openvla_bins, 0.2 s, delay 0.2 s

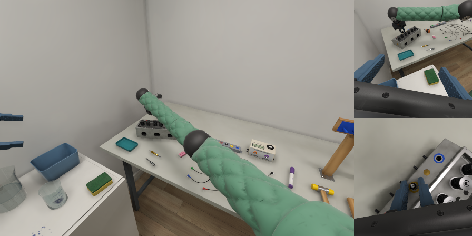R -118 -1 1081, 41 64 65, 73 20 -65, 21. L -533 41 528, 69 3 72, 51 69 -51, 110. Camera 636, 1 -86 -51

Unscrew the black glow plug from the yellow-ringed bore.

128 128 128 128 129 128 0 128 128 128 128 128 128 255
